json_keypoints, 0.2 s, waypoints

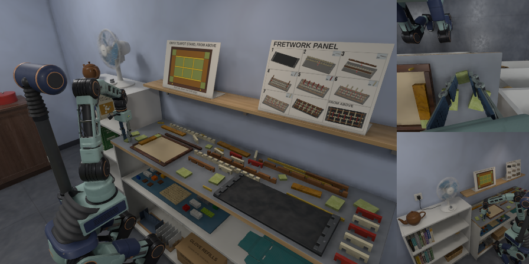R 364 294 19, 1 0 -100, -24 97 0, 33. Base. Camera -290 -993 694, 64 63 -43, 69 -72 -4
{"arm": {"points": [362.8, 293.8, 138.6, 369.9, 268.2, 18.7, 357.4, 319.4, 18.6]}, "base": [0.0, 0.0, 0.000]}

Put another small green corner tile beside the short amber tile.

{"arm": {"points": [362.6, 295.2, 161.6, 368.3, 274.6, 41.7, 358.6, 315.8, 41.6]}, "base": [0.0, -0.1, 0.000]}
